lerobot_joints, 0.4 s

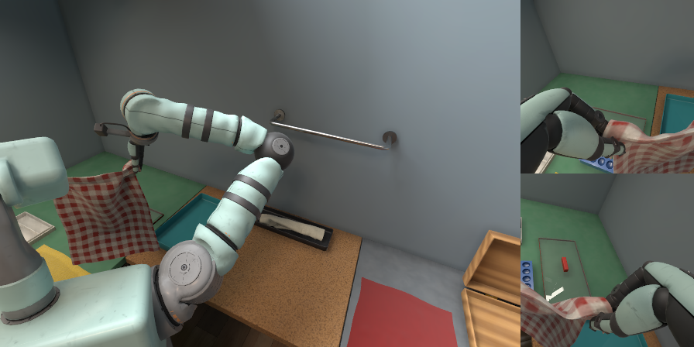R joints 125 80 -64 122 136 -103 114, 408 -124 1182, -8 25 -96, 100 -1 -9, 0, tips 12 32 105, 17 41 105, 4 40 106. L joints 89 62 -20 126 129 -116 135, 411 87 1181, -8 -58 -81, -100 1 9, 0, tips 13 -33 106, 20 -40 105, 4 -40 106. Torso joints 186. Base. Camera -245 -237 1559, 79 -28 -55, -31 -95 4
{"right_j1.pos": 125.2, "right_j2.pos": 79.6, "right_j3.pos": -63.8, "right_j4.pos": 122.2, "right_j5.pos": 136.4, "right_j6.pos": -102.9, "right_j7.pos": 114.5, "right_grip.pos": 0, "right_thumb_x.pos": 11.5, "right_thumb_y.pos": 32.1, "right_thumb_z.pos": 105.5, "right_index_x.pos": 17.0, "right_index_y.pos": 41.3, "right_index_z.pos": 105.2, "right_middle_x.pos": 3.7, "right_middle_y.pos": 40.3, "right_middle_z.pos": 105.8, "left_j1.pos": 89.4, "left_j2.pos": 61.6, "left_j3.pos": -20.3, "left_j4.pos": 125.6, "left_j5.pos": 129.1, "left_j6.pos": -116.5, "left_j7.pos": 135.3, "left_grip.pos": 0, "left_thumb_x.pos": 12.5, "left_thumb_y.pos": -33.2, "left_thumb_z.pos": 105.7, "left_index_x.pos": 20.4, "left_index_y.pos": -40.0, "left_index_z.pos": 104.8, "left_middle_x.pos": 4.2, "left_middle_y.pos": -40.1, "left_middle_z.pos": 106.0, "t1.pos": 185.8, "forward.pos": 0.0, "left.pos": 0.0, "turn_left.pos": 0.0}

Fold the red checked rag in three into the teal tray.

{"right_j1.pos": 125.0, "right_j2.pos": 79.8, "right_j3.pos": -63.7, "right_j4.pos": 122.2, "right_j5.pos": 136.3, "right_j6.pos": -102.8, "right_j7.pos": 114.2, "right_grip.pos": 0, "right_thumb_x.pos": 14.7, "right_thumb_y.pos": 52.7, "right_thumb_z.pos": 97.6, "right_index_x.pos": 16.4, "right_index_y.pos": 28.8, "right_index_z.pos": 99.7, "right_middle_x.pos": 4.1, "right_middle_y.pos": 34.1, "right_middle_z.pos": 102.4, "left_j1.pos": 89.6, "left_j2.pos": 61.4, "left_j3.pos": -20.6, "left_j4.pos": 125.4, "left_j5.pos": 129.0, "left_j6.pos": -116.6, "left_j7.pos": 135.4, "left_grip.pos": 0, "left_thumb_x.pos": 15.0, "left_thumb_y.pos": -54.9, "left_thumb_z.pos": 97.1, "left_index_x.pos": 15.8, "left_index_y.pos": -29.1, "left_index_z.pos": 100.3, "left_middle_x.pos": 4.1, "left_middle_y.pos": -33.7, "left_middle_z.pos": 102.5, "t1.pos": 185.8, "forward.pos": -1.1, "left.pos": 5.7, "turn_left.pos": 3.9}
